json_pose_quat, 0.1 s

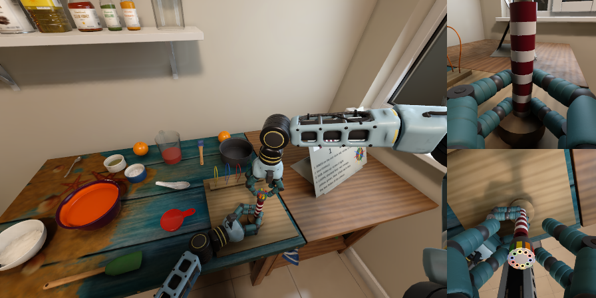R 428 -216 942, 0 0 -100, -33 -95 0, 45, tips 19 -31 131, 19 30 131, -19 21 129, -19 -22 129. L 411 -205 820, 31 -95 -1, -95 -31 0, 14, tips 20 15 130, 19 -15 130, -19 -15 130, -19 15 130. Base. Camera 135 -20 1389, 74 -17 -65, -22 -97 0
{"right": {"position": [0.428, -0.216, 0.942], "rotation": [0.001, 0.986, -0.165, -0.002], "gripper": 0.045, "thumb": [0.019, -0.031, 0.131], "index": [0.019, 0.030, 0.131], "middle": [-0.019, 0.021, 0.129], "ring": [-0.019, -0.022, 0.129]}, "left": {"position": [0.411, -0.205, 0.820], "rotation": [0.411, 0.578, -0.417, 0.569], "gripper": 0.014, "thumb": [0.020, 0.015, 0.130], "index": [0.019, -0.015, 0.130], "middle": [-0.019, -0.015, 0.130], "ring": [-0.019, 0.015, 0.130]}, "base": [0.000, 0.000, 0.000]}

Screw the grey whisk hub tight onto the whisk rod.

{"right": {"position": [0.429, -0.214, 0.944], "rotation": [0.000, 0.994, -0.109, -0.002], "gripper": 0.046, "index": [0.019, 0.031, 0.131], "middle": [-0.019, 0.020, 0.128], "ring": [-0.019, -0.021, 0.128]}, "left": {"position": [0.411, -0.205, 0.817], "rotation": [0.410, 0.579, -0.417, 0.568], "gripper": 0.001, "thumb": [0.018, -0.021, 0.107], "index": [0.019, 0.035, 0.073], "middle": [-0.019, 0.035, 0.075], "ring": [-0.019, -0.036, 0.075]}}
